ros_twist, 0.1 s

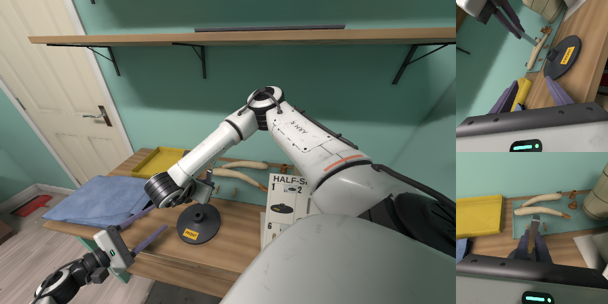R 468 -318 178, 31 -69 -65, -94 -30 -12, 16. L 549 -133 85, 16 -98 -15, -61 2 -79, 75. Base. Head -47 33. Camera 131 -65 594, 57 -61 -55, -73 -68 0

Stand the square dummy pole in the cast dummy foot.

right_twist: {linear: {x: 0.013, y: 0.153, z: -0.070}, angular: {x: -0.48, y: 0.12, z: 0.22}}
right_gripper: {position: 0.000}
left_twist: {linear: {x: 0.000, y: 0.000, z: 0.000}, angular: {x: 0.00, y: 0.00, z: 0.00}}
left_gripper: {position: 0.075}
cmd_vel: {linear: {x: 0.000, y: 0.000}, angular: {z: 0.00}}
head: {pan: 0.00, tilt: 0.00}
